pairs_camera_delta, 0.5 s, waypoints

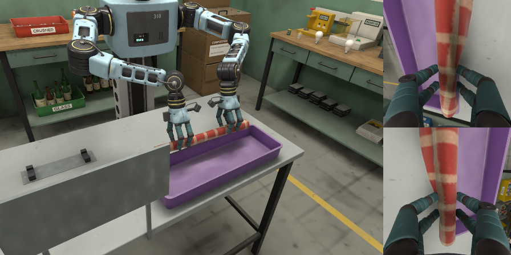R -39 54 939, 8 94 34, 49 26 -84, 27, tips 19 -21 131, 19 22 131, -19 23 131, -19 -21 131. L 149 0 1035, 7 94 34, -49 -26 83, 27, tips 19 22 131, 19 -22 132, -19 -22 132, -19 22 131. Base. Camera 673, 6 -82 -56

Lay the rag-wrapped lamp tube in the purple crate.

R: position x=+48 y=+47 z=-65 rotation rx=-2.5 ry=-2.2 rz=-3.8 grip=-15 thumb thumb_x=+0 thumb_y=+13 thumb_z=-5 index index_x=+0 index_y=-19 index_z=-7 middle middle_x=+0 middle_y=-19 middle_z=-7 ring ring_x=+0 ring_y=+17 ring_z=-7 | L: position x=+42 y=+42 z=-57 rotation rx=-2.7 ry=-2.2 rz=-4.0 grip=-15 thumb thumb_x=+0 thumb_y=-12 thumb_z=-4 index index_x=+0 index_y=+20 index_z=-8 middle middle_x=+0 middle_y=+20 middle_z=-7 ring ring_x=+0 ring_y=-19 ring_z=-7
